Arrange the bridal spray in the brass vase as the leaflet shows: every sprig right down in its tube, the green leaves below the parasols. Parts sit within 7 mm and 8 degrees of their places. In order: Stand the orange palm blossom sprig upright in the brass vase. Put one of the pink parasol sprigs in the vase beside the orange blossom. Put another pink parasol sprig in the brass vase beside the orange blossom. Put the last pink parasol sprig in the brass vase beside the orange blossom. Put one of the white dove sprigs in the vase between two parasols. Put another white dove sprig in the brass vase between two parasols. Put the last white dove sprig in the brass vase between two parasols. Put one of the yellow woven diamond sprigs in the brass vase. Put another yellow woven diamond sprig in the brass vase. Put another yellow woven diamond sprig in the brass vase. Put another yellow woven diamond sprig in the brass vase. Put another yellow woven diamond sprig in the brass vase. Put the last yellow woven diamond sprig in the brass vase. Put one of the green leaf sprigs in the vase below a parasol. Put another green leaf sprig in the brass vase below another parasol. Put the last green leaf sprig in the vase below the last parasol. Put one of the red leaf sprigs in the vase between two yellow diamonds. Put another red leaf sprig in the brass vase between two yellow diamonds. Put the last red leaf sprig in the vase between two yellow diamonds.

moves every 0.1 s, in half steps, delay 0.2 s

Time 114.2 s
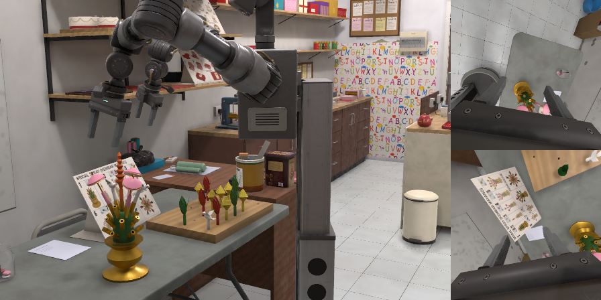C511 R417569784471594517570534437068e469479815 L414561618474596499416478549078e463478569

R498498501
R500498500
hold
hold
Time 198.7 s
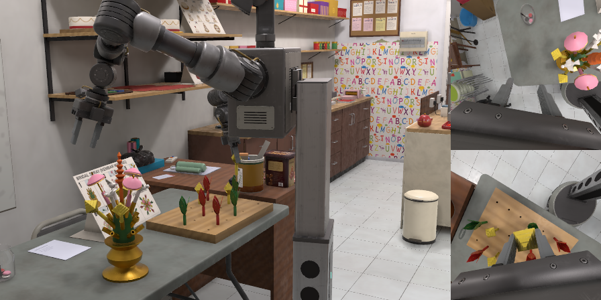C511 R510619820521598504521500402036e533524853 L392568646468594492576531557051e433479599

R442486401492506503500
R440492399491506505500
R439496401491506507500
R439496401489508509500
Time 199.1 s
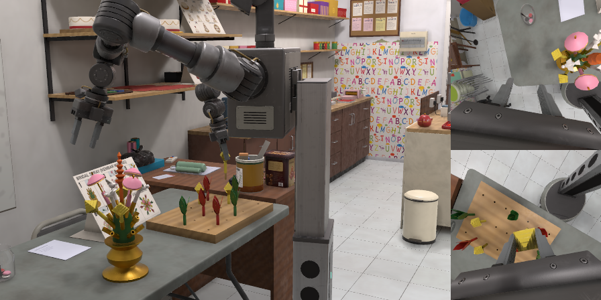C511 R498613800521598502519498402036e508518846 L392568645468594492576531557051e433479599

R439496401487508513500e431500455
R439496401486508514500
R437496399484508515500
R437496399484508515500
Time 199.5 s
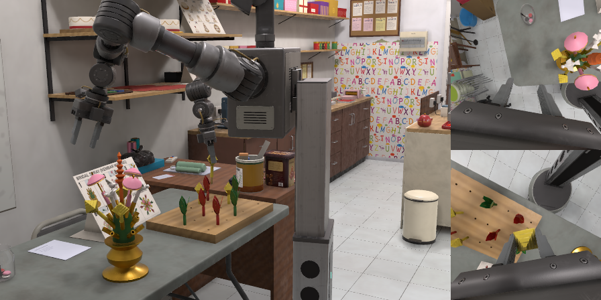C511 R485613779515599494514492401036e490519836 L392568646468594492576531557051e433479599

R436492400484510518500
R437492402482510519500
R436490400481510521500
R436488400481510521500
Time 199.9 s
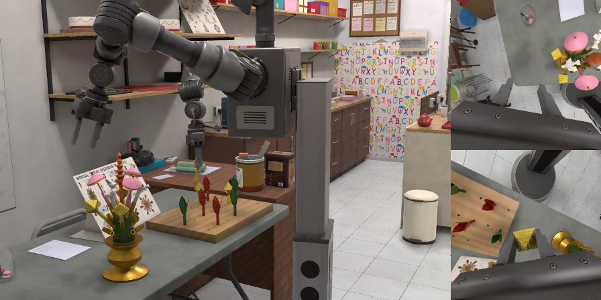C511 R472612758503598483509482402036e478522826 L392568646468594492576531557051e433479599

R434486401481512521500
R436486400478512520500
R434490401479510522500
R437498405479510522500
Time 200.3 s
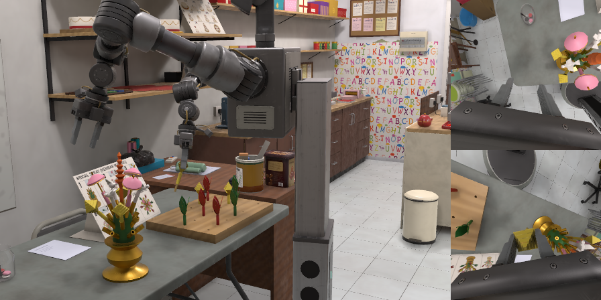C511 R458609737488595470505470405036e470526816 L392568646468594492576531557051e433479599

R441516419481508518500
R446532436486506514500e491554466
R457540455e492546468
R469538474498502504500e497538477
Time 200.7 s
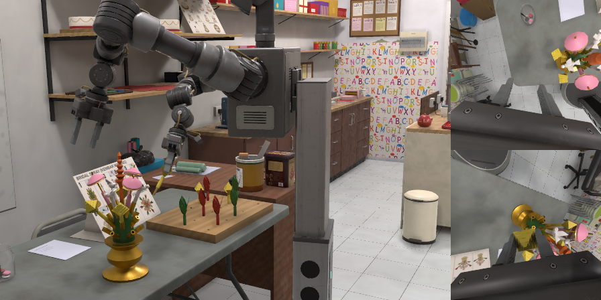C511 R445609717473587458504457410036e465536807 L392568645468594492576531557051e433479599

R479532486e500530484
R485526491e500520490
hold
R497504500
